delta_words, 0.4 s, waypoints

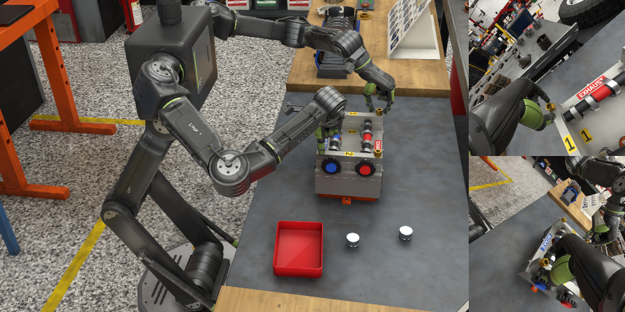R 175 856 1253, 0 100 -1, 12 1 99, 10, tips 16 29 123, 15 66 125, 6 43 64, -10 40 58, -22 40 52. L 368 854 1434, 0 100 1, -95 -1 30, 13, tips 15 -27 124, 16 -67 126, 6 -43 68, -9 -40 60, -21 -40 54. Base. Camera 1026, -4 57 82, 100 7 0

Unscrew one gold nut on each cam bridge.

R right 1 down 1 away 1 cw 45 open 1t500498500i500501500m500500502r500500501l500500502 L right 2 near 1 cw 46 open 2t501501501i500500500m500500503r499499505l500500504 B500500500
